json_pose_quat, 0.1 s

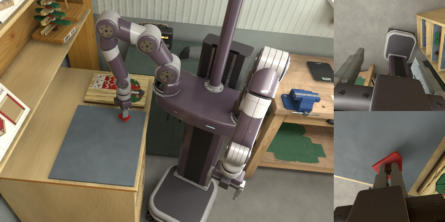R 141 -373 76, 2 1 -100, -62 -79 -2, 11. L 395 206 235, 0 0 -100, 0 -100 0, 94. Base. Camera 950 193 1127, -64 -27 -72, -45 89 7
{"right": {"position": [0.141, -0.373, 0.076], "rotation": [0.006, -0.946, 0.325, -0.007], "gripper": 0.011}, "left": {"position": [0.395, 0.206, 0.235], "rotation": [0.000, 1.000, 0.000, -0.002], "gripper": 0.094}, "base": [0.000, 0.000, 0.000]}

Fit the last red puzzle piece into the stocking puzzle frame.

{"right": {"position": [0.081, -0.390, 0.077], "rotation": [0.000, -0.976, 0.216, 0.000], "gripper": 0.000}, "left": {"position": [0.394, 0.207, 0.235], "rotation": [0.000, 1.000, 0.000, -0.001]}}
